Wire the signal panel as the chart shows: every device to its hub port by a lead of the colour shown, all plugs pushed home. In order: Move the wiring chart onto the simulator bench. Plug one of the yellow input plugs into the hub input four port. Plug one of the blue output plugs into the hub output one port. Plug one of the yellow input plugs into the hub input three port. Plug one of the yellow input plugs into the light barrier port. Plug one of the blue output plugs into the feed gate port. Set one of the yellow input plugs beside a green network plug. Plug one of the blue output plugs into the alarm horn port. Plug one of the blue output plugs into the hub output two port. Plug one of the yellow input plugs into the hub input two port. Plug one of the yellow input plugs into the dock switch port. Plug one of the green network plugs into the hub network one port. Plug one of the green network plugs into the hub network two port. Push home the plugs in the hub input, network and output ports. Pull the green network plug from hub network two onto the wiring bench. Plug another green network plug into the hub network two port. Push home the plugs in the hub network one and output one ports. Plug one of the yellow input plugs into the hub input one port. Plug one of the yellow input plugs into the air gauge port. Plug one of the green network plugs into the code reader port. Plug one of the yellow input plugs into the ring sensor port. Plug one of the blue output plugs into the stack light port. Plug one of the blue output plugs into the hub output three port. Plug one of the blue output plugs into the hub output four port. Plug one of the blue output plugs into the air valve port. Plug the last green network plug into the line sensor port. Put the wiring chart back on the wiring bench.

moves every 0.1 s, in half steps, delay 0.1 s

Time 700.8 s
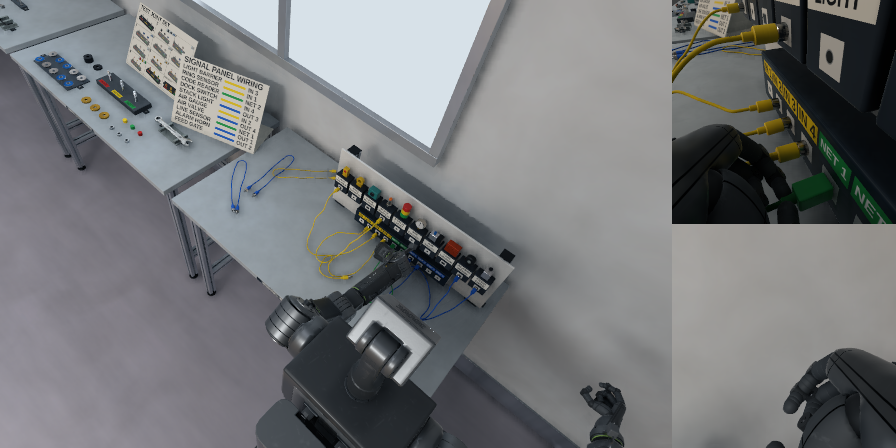C552 R687750332480526594598500521013t514521590i515558592m505536563r492534555l482533550e625773238 L591834476542581541575494434000t515468589i516454591m506464558r492467552l483467547e534792391

Lr500500498
hold
Lm500500498r500500498l500499498
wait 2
L500498500m500499499r500499499l500499499
L503498503
L504498504
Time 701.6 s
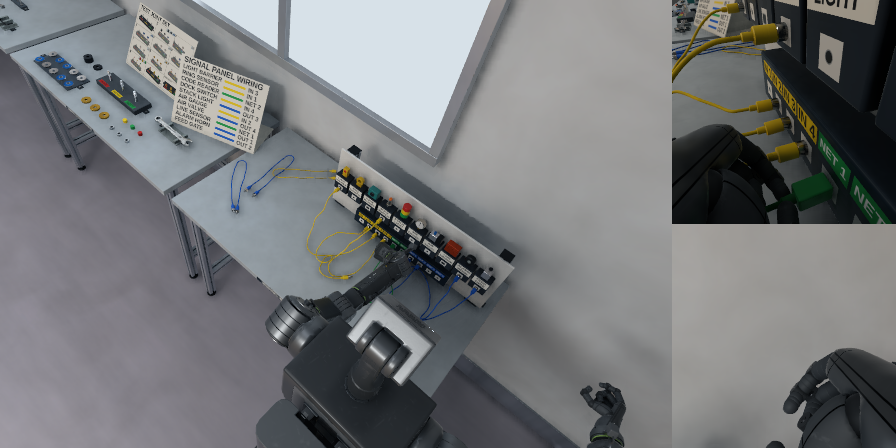C552 R687750332480526594598500521013t514521590i515558592m505536563r492534555l482533550e625773238 L591834476542581541575494434000t515468589i516454591m506463554r492466548l482466544e534792391

L507498507
L508500509i502510495m500499499r500499499
L509498510
L509498510
